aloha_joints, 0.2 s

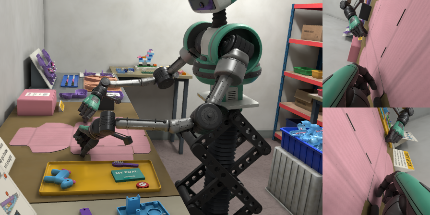R joints 37 31 -34 75 83 -49 -95, 602 -139 2, 54 12 -84, 1 99 15, 7, tips 17 31 106, 18 63 108, 6 43 74, -10 40 66, -22 39 60. L joints 32 28 -13 70 80 -65 -108, 599 228 2, 53 -13 -84, 0 99 -16, 7, tips 17 -31 106, 18 -62 108, 6 -43 75, -10 -40 66, -21 -39 59. Torso joints 256. Base. Camera 546 1434 495, -18 -95 -25, -98 17 6
[0.556, 0.481, -0.220, 1.219, 1.388, -1.141, -1.880, 0.07, 0.017, -0.031, 0.106, 0.018, -0.062, 0.108, 0.006, -0.043, 0.075, -0.010, -0.040, 0.066, -0.021, -0.039, 0.059, 0.652, 0.545, -0.602, 1.311, 1.450, -0.862, -1.665, 0.08, 0.017, 0.031, 0.106, 0.018, 0.063, 0.108, 0.006, 0.043, 0.074, -0.010, 0.040, 0.066, -0.022, 0.039, 0.060, 0.256, 0.000, 0.000, 0.000]

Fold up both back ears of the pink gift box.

[0.558, 0.472, -0.225, 1.214, 1.386, -1.137, -1.879, 0.07, 0.019, -0.031, 0.107, 0.018, -0.062, 0.108, 0.006, -0.044, 0.075, -0.010, -0.040, 0.067, -0.021, -0.039, 0.059, 0.655, 0.534, -0.607, 1.299, 1.449, -0.860, -1.668, 0.07, 0.020, 0.031, 0.107, 0.018, 0.062, 0.108, 0.006, 0.043, 0.075, -0.010, 0.040, 0.066, -0.021, 0.040, 0.060, 0.256, 0.000, 0.000, 0.000]
